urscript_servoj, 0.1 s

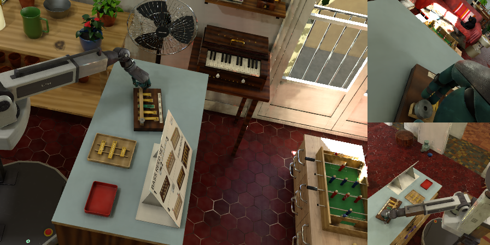R joints -37 83 138 -31 -60 58, 656 355 69, -1 1 -100, 98 -19 -1, 33, tips 15 24 122, 24 71 123, 6 72 123, -8 31 77, -18 32 69. Torso joints 692. Base. Camera 588 -1172 1584, 14 64 -75, 99 -5 14
servoj([-0.6440, 1.4490, 0.138, -0.5355, -1.0509, 1.0103])
rq_move(165)
set_thumb([0.015, 0.024, 0.122])
set_index([0.024, 0.071, 0.123])
set_middle([0.006, 0.072, 0.123])
set_ring([-0.008, 0.031, 0.077])
set_little([-0.018, 0.032, 0.069])
set_torso([0.692])
set_base([0.000, 0.000, 0.0000])

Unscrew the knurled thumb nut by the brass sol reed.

servoj([-0.6963, 1.4559, 0.183, -0.6605, -1.3632, 1.4838])
rq_move(167)
set_middle([0.006, 0.071, 0.123])
set_ring([-0.008, 0.031, 0.078])
set_little([-0.018, 0.032, 0.070])
set_base([0.000, 0.000, 0.0002])
